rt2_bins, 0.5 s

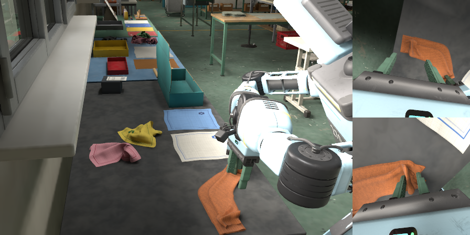R 404 -144 15, 3 3 -100, -55 -84 -4, 27. L 440 137 160, 13 4 -99, 32 -95 0, 75. Base. Camera 553 1015 710, 6 -92 -40, -100 -7 2

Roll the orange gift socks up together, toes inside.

0 128 128 128 128 129 128 214 128 128 128 128 128 128 82 128 128 128
